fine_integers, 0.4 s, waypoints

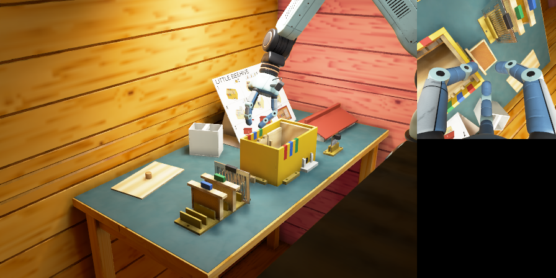R 483 2 195, 14 47 -87, 96 16 24, 32, tips 0 -24 146, 21 12 147, -21 12 146. Base. Camera 98 1192 663, 38 -84 -39, -92 -40 -3
48275,159,19539,-17914,-22434,-6983,3204,0,-2363,14649,2093,1224,14663,-2099,1203,14626,0,0,0

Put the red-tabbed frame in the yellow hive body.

53255,4438,8366,-19568,-24499,-403,3248,0,-2366,14638,2048,1233,14656,-2140,1204,14665,-4,2,0
